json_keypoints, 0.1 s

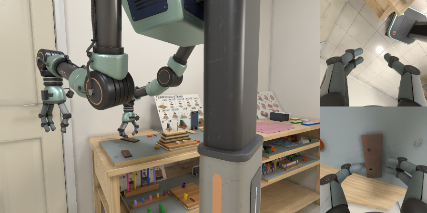R 559 -252 43, 0 0 -100, -2 100 0, 47, tips 0 -33 130, 12 31 131, -12 31 131. L 436 199 191, 0 0 -100, -96 -27 0, 48, tips 0 33 146, 12 -32 146, -12 -32 146. Base. Camera -258 481 326, 62 -78 -10, -78 -62 -2
{"right": {"points": [558.7, -251.9, 162.5, 559.6, -285.1, 42.5, 558.0, -218.3, 42.6], "thumb": [0.0, -32.7, 129.8], "index": [11.5, 31.2, 130.6], "middle": [-11.5, 31.4, 130.9]}, "left": {"points": [436.0, 198.5, 311.1, 402.9, 189.7, 191.2, 468.3, 207.9, 191.0], "thumb": [0.0, 33.2, 145.7], "index": [11.5, -31.9, 146.3], "middle": [-11.5, -31.8, 146.3]}, "base": [0.0, 0.0, 0.000]}

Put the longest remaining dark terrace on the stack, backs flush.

{"right": {"points": [558.6, -252.2, 159.8, 559.7, -285.3, 39.8, 557.9, -218.5, 39.9], "index": [11.5, 31.3, 130.8], "middle": [-11.5, 31.2, 131.0]}, "left": {"points": [436.5, 198.7, 310.8, 402.9, 189.8, 190.9, 469.3, 208.2, 190.7], "thumb": [0.0, 33.3, 144.8], "index": [11.5, -32.2, 146.3], "middle": [-11.5, -32.1, 146.4]}, "base": [0.0, -0.1, 0.000]}
